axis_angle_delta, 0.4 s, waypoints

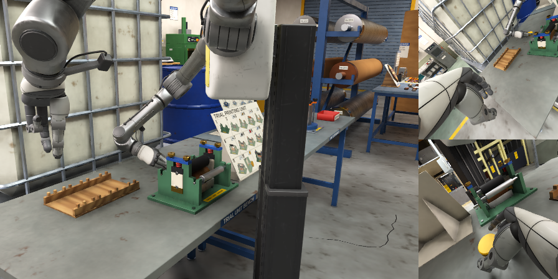R 285 -387 36, -82 -34 -46, -37 93 -3, 48, tips 11 7 134, 16 96 135, 7 47 80, -11 44 71. L 405 446 347, 0 0 -100, -57 82 0, 32, tips 15 -27 134, 25 -74 136, 7 -75 135, -11 -44 71. Base. Camera 110 1078 539, 1 -97 -26, -100 -1 2

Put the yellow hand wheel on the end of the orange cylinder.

right position: 0.0 0.1 -0.9; rotation: -0.12 -0.89 0.45 0.4; gripper: 4.3; thumb: 0.0 0.3 0.0; index: 0.0 -0.3 0.0; middle: 0.0 -0.1 0.0; ring: 0.0 0.0 0.1
left position: 0.0 0.0 0.0; gripper: 3.2; thumb: 0.0 0.0 0.0; index: 0.0 0.0 0.0; middle: 0.0 0.0 0.0; ring: 0.0 0.0 0.0
base: 0.0 0.0 0.0
